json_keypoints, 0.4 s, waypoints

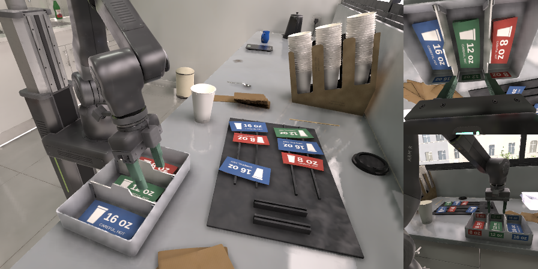R 422 -289 90, 24 -1 -97, 6 100 0, 66. Base. Camera 630 -626 448, -22 80 -55, 96 29 4
{"arm": {"points": [394.1, -287.2, 206.3, 419.8, -331.6, 89.6, 424.9, -246.1, 89.6]}, "base": [0.0, 0.0, 0.000]}

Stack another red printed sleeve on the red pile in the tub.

{"arm": {"points": [461.9, -244.2, 233.9, 482.5, -287.9, 116.0, 486.3, -202.4, 116.0]}, "base": [-0.1, -0.2, 0.000]}
